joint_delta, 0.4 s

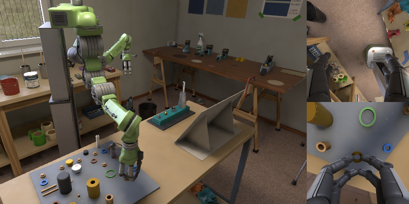R joints 76 7 65 26 139 120 9, 198 -685 73, 0 0 -100, 59 81 0, 15, tips 19 -16 146, 18 15 146, -18 6 142, -18 -6 142. L joints 38 -40 94 65 105 165 157, 345 399 168, 0 0 -100, 0 -100 0, 126, tips 18 74 147, 18 -74 147, -18 -74 147, -18 74 147. Torso joints 740. Base. Camera 97 -1373 751, 24 87 -44, 97 -25 2

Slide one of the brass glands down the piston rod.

R381418623533422625541486t500512495i500483493m500494497r500506497 L500499500500500500500500 B500500500
